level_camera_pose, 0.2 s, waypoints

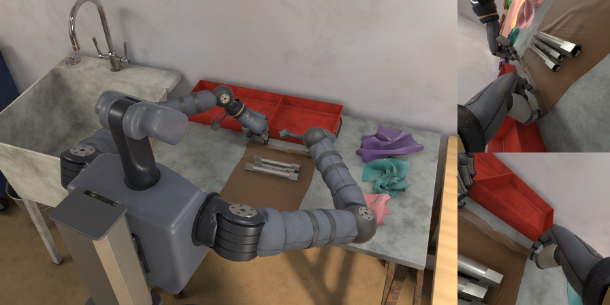R 231 1112 1167, 5 99 13, 35 -14 93, 0, tips 13 43 122, 17 52 124, 7 45 63, -10 43 56, -22 42 51. L 39 1125 1261, 17 95 25, -87 2 50, 23, tips 15 -20 124, 15 -73 125, 6 -43 74, -10 -40 66, -21 -39 59. Base. Camera 1141, -4 68 73, 100 6 0
R558778542505599513535486593000t500500500i500500500m500500500r500500500l500500500 L510781565517595525413502550023t500500500i500500500m500500500r500500500l500500500 B500500500

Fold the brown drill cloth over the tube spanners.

R558778542504599512536488593000t506527486i505473485r500500501 L510783566517595525413503550023m500500501
